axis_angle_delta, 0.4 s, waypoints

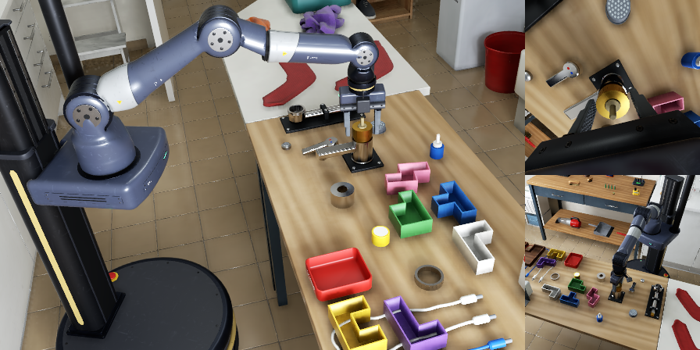R 700 177 901, 1 0 -100, 99 16 1, 63. Camera 778 -1106 1750, -22 77 -60, 98 19 -10

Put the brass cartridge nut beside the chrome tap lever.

position: 0.0 0.0 0.0; rotation: -0.67 0.40 -0.62 0.1; gripper: 1.6
